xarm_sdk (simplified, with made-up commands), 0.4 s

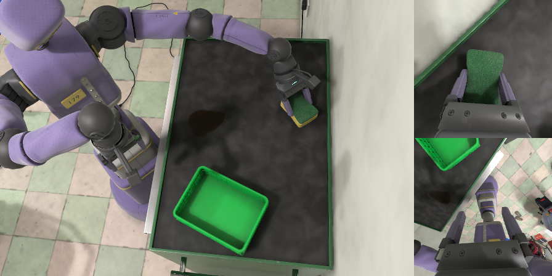R 378 2 1199, 0 0 -100, 0 -100 0, 68. L 472 459 988, 62 -7 -78, -11 -99 1, 54. Camera 771 26 1950, -38 17 -91, 62 78 -11
right.set_servo_cartesian([378.1, 2.2, 1199.0, 179.9, 0.1, 0.0])
right.set_gripper_position(850)
left.set_servo_cartesian([472.1, 458.9, 987.6, 179.6, -38.5, -6.2])
left.set_gripper_position(676)

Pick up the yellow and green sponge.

right.set_servo_cartesian([378.6, 2.2, 1198.9, 180.0, 0.0, 0.0])
left.set_servo_cartesian([470.6, 455.8, 1012.0, 180.1, -38.2, -7.0])
left.set_gripper_position(637)
